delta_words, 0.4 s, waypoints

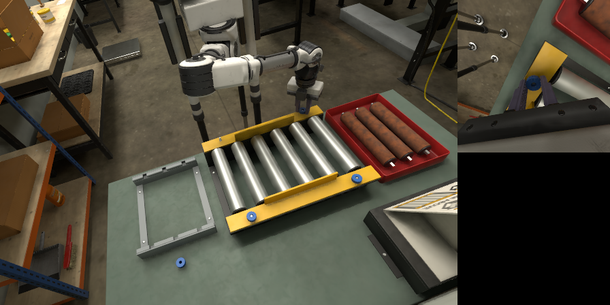R 185 652 727, 0 100 1, 86 0 -50, 26. Base. Camera 768, -11 76 64, 99 15 0

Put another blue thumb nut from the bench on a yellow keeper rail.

R right 1 down 1 ccw 33 open 15 B500500500
